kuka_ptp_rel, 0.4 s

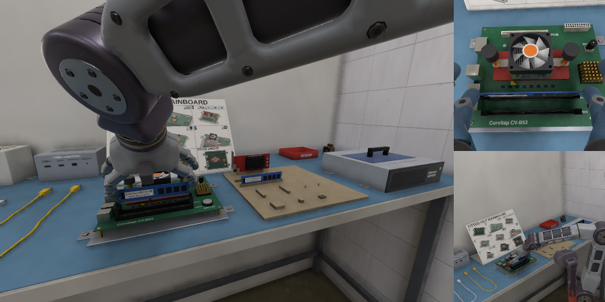R joints -43 -19 120 -41 50 152, 672 189 84, 73 0 -68, 0 -100 0, 126, tips 19 -82 142, 18 82 142, -18 74 145, -18 -71 146. Torso joints 39. Base. Head -19 12. Camera 305 160 214, 92 -32 -21, -32 -95 0

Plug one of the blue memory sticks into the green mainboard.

PTP_REL {A1 -0.05, A2 0.05, A3 0.56, A4 -0.38, A5 -0.43, A6 0.59}
SET_middle({middle_x 0.0, middle_y 10.7, middle_z -3.1})
SET_ring({ring_x 0.0, ring_y -12.9, ring_z -2.9})
